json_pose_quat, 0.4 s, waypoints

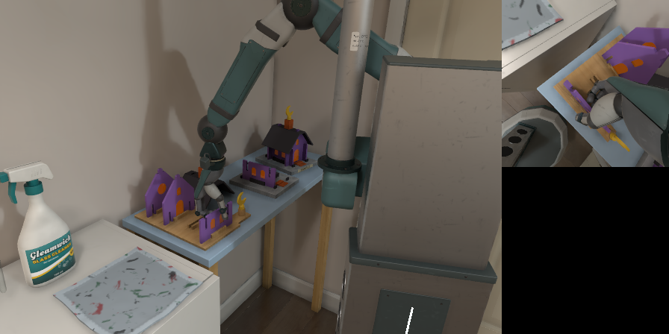R 47 456 43, -16 -58 -80, 21 77 -60, 14, tips 15 39 124, 23 67 96, 5 69 102. Base. Camera -836 202 582, 90 18 -40, 21 -98 2
{"arm": {"position": [0.047, 0.456, 0.043], "rotation": [0.043, -0.129, -0.939, 0.316], "gripper": 0.014, "thumb": [0.015, 0.039, 0.124], "index": [0.023, 0.067, 0.096], "middle": [0.005, 0.069, 0.102]}, "base": [0.000, 0.000, 0.000]}

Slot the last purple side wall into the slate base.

{"arm": {"position": [0.047, 0.455, 0.036], "rotation": [0.043, -0.129, -0.939, 0.315], "gripper": 0.012, "thumb": [0.017, 0.046, 0.122], "middle": [0.005, 0.068, 0.102]}}
